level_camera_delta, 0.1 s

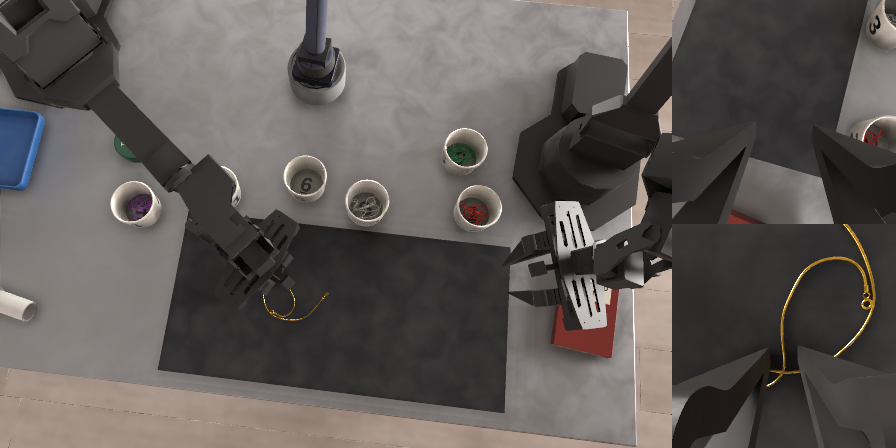R -108 818 121, 9 99 -7, -57 -1 -82, 17. L 233 682 97, -43 90 -4, -11 -1 99, 34. Camera 831, -1 97 24, 100 1 0

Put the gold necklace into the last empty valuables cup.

R501500499 L500500500500500500500
